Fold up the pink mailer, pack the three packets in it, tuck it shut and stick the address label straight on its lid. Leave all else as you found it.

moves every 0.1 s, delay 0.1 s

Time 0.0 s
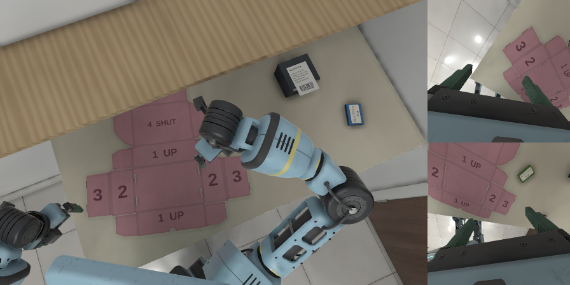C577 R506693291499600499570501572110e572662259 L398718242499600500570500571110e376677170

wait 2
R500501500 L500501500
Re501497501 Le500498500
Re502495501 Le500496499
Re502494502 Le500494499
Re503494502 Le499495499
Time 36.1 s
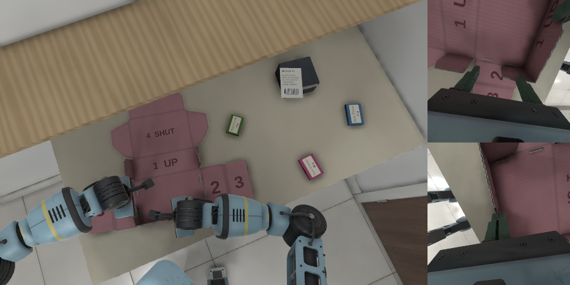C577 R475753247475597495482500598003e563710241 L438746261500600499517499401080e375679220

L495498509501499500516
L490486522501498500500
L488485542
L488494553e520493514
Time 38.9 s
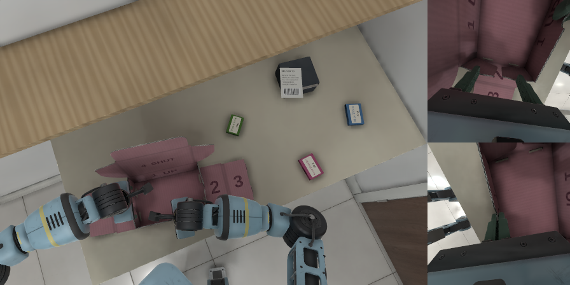C577 R475753247475597495481500598003e564710241 L438745259499600504520504402080e373678219

R500498504
R500491502500501500504
R506474503
R515460507500501499490
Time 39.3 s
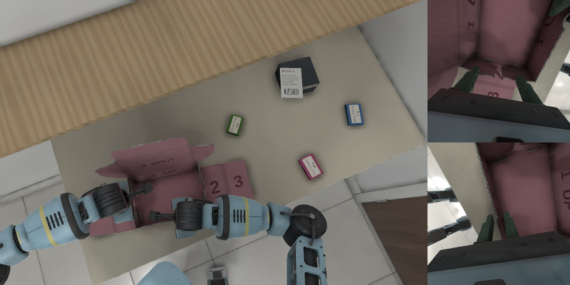C577 R476748247476597496483500599022e564709242 L438745259499600504520504402080e373679219

R531468516
R544486524499500500494
R551496528499499500500
R551498528499501500495e545482487
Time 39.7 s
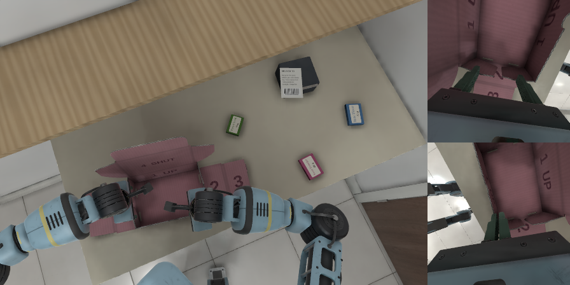C577 R490738254476597496484500599004e574703242 L438745259499600503520504402080e373678219

R546501526496509500500
R540505523492517500500
R533509519489523501500
R527510517488525502500
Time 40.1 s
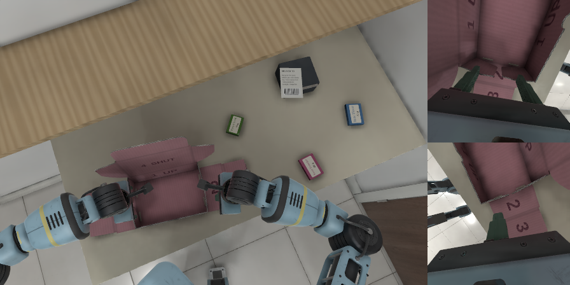C577 R510739263474596493501507600000e591697235 L438745259499600503520504402080e373678219

R524510516488527502500
R523510515488527501500
R523511515488527501500
R524511515488527502500
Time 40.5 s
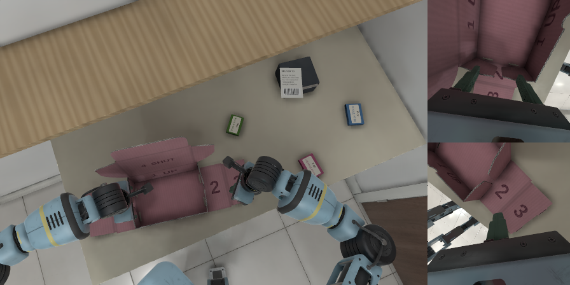C577 R521742269467594488539525589000e598696230 L438745259499600503520504402080e373678219

R524510516488527502500
R524510516488527502500
R523510516488527502500e510495492
R523511516488527501500
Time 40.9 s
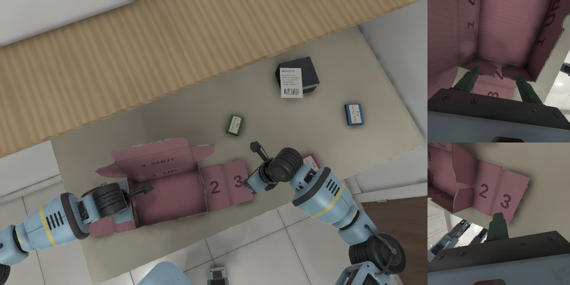C577 R531746275459590487569540560000e603696225 L438745259499600503520504402080e373678219

R523512516488526501500
R522517515489525502500
R514534510492517501500
R502547505496508500500
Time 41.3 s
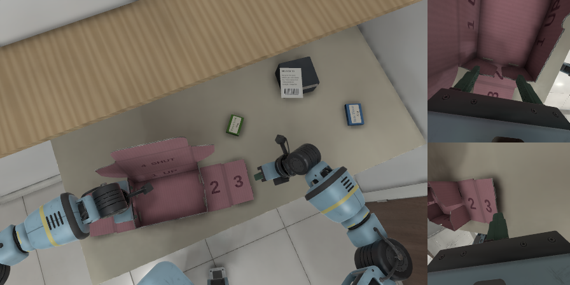C577 R542752281452587489584549523000e606695222 L438745259499600503520504402080e373679219

R487534500499502500500
R479512497
R482496498
R489491499
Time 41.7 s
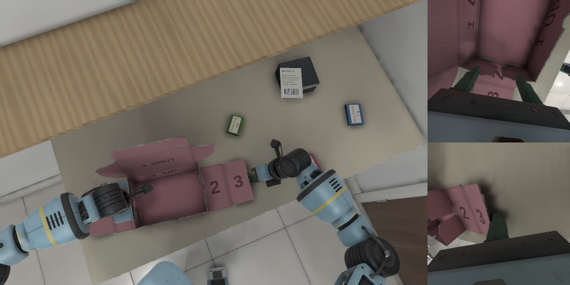C577 R536762280451587489585550519000e602701222 L438745259499600503520504402080e373679219

R489486499
R484484498
R479486497
R476490497500500500500
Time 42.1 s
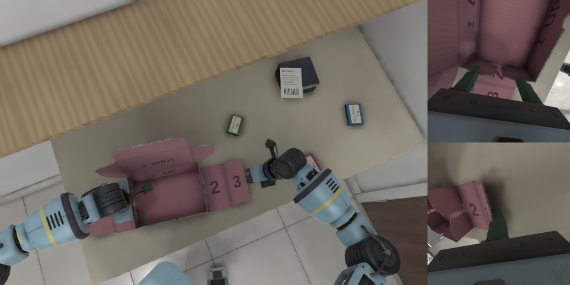C577 R531757279451587489585550519000e602700223 L438745259499600503520504402080e373678219

R475495497501500496500e491500510
R476496497502500492510
R479492497503500490500
R480488497503500489528
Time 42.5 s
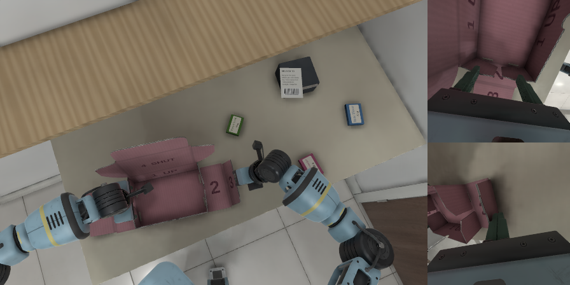C577 R522753277459591491589542519007e598700227 L438745259499600503520504402080e373679219

R483485498502500489500
R482485499502500490522
R480487498502500491500
R478490497502500493511
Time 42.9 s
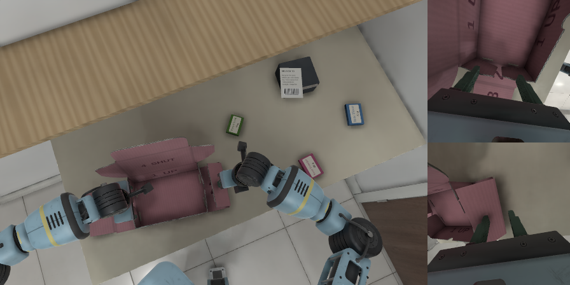C577 R514747275473596494594527521046e592699233 L438745259499600503520504402080e373679219

R476495497
R474500496500500500500
R473503496499500504500
R472505496498500507500
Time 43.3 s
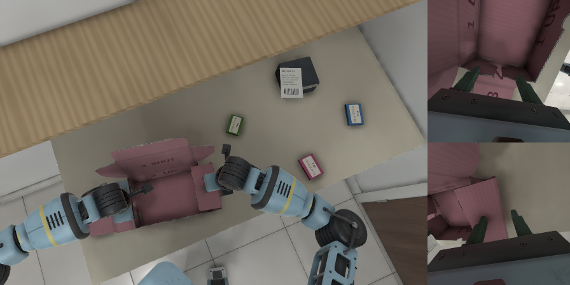C577 R504744273477597496595524521053e584700238 L438745259499600503519504402080e373679219

R473507496497500507500
R475507496498500507497
R484505498499500504500
Re499499501
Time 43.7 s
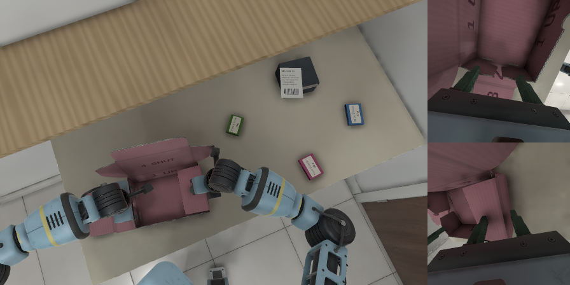C577 R493746270467594493592534520050e578704239 L438745259499600503519504402080e373679219

hold
hold
hold
hold
R501510504510502493493
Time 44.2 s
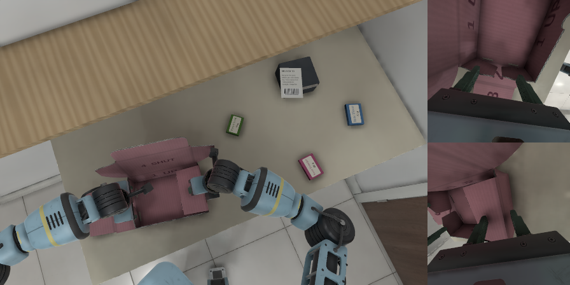C577 R493746270466594493592534520050e578704239 L438745259499600503519504402080e373678219

R502518506520504486477
R503521507525505485500
R505522508527504488477
R508524507527503493500
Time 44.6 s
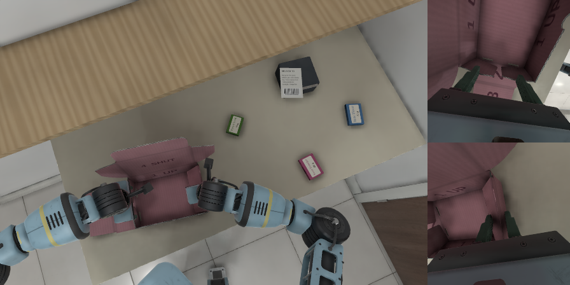C577 R494752272484596523597511522024e576705239 L438745259499600503519503402080e373678219

R508528506524501498500
R506528505514500499500
R505521504
R504515504500501499500
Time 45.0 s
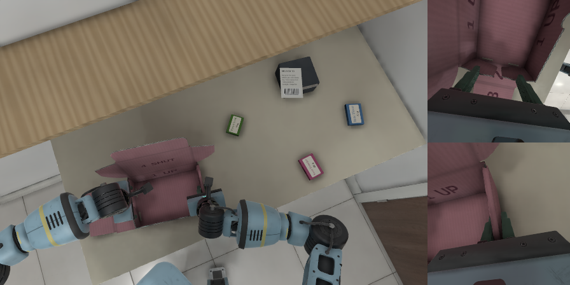C577 R496760273488586549597501522013e578711234 L438745259499600503519503402080e373679219

hold
hold
hold
hold
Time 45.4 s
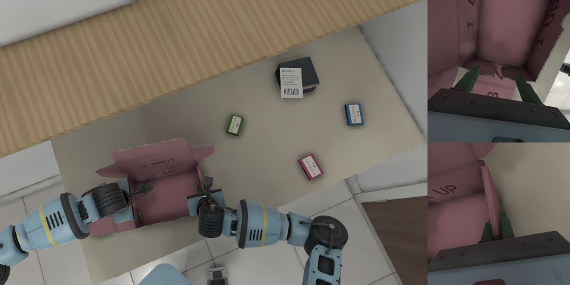C577 R496761273488587548598501522013e578711234 L438745259499600503519503402080e373679219

hold
hold
hold
hold
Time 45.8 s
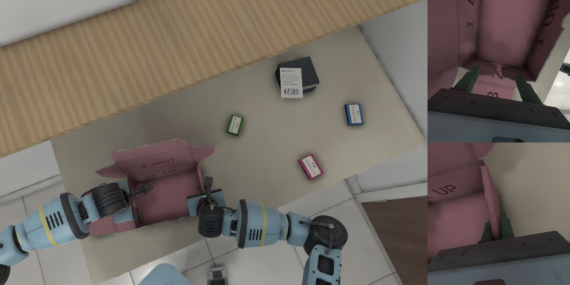C577 R496761272488587548598501522012e577711234 L438745259499600503519503402080e373679219

hold
R504512504502500499503
hold
R503511504502500500485
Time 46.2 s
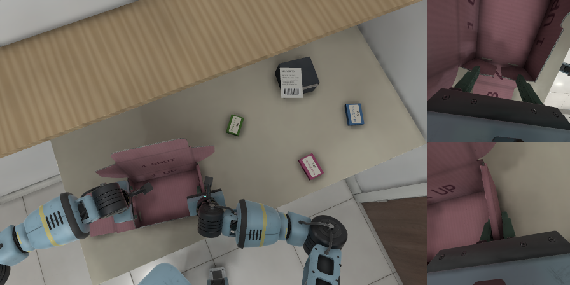C577 R496761272489587548598500522016e577711234 L438745259499600503519503402080e373679219

Re503500499
hold
hold
hold
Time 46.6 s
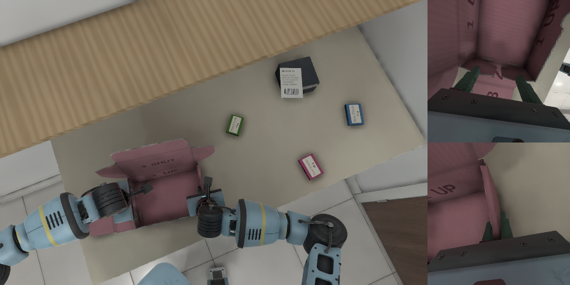C577 R496761272490587548598500522009e577711235 L438745259499600503519503402080e373679219

hold
R504511504501500501510
R504511504501500501505
hold
hold
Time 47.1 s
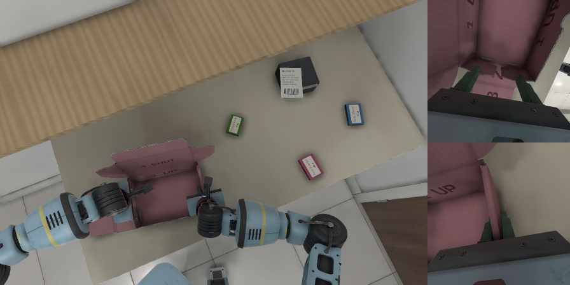C577 R496761272489587548598500522014e577711235 L438745259500600503519503402080e373679219

R504512504
R504514504
R504516504
R504516504
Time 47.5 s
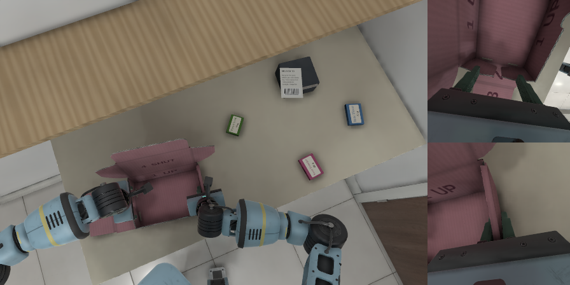C577 R496761272489587548598501522014e577711235 L438745259500600503519503402080e373679219

hold
R504516505
hold
R504515505
hold
R504514505503500500486 L497511500497500500491
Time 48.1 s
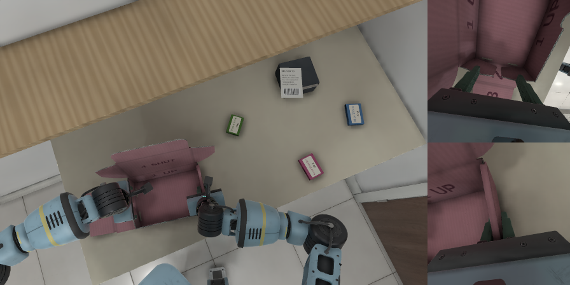C577 R496761272489588547598501522014e577711235 L438745259500600502519502402080e373679219

R504510505 L492495496
R504506505 L487480491498500500469
R504505505 L482478492
L477489493499500500471
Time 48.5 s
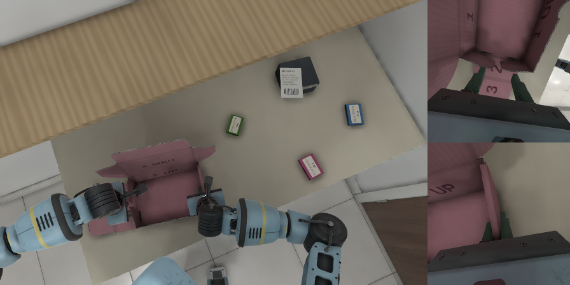C577 R496761273490588547598500521009e578711235 L434740256499600501520501402050e370677217

L475497494
L474499494498497498482
L474503494497487495500
L475506494495478493497e481501477
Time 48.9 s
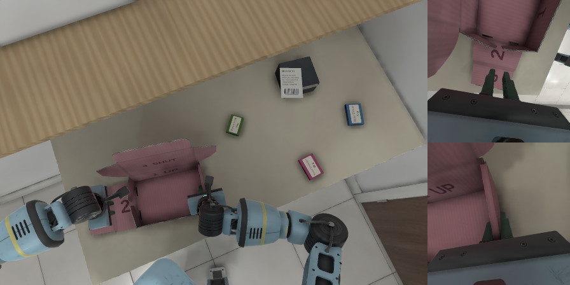C577 R497761273489587547598500521009e578711235 L423738254502600499524499403018e362675210

L478509494494474492500e483502478
L482509495494472492497
L483510496494471491500
L483509497494471491500
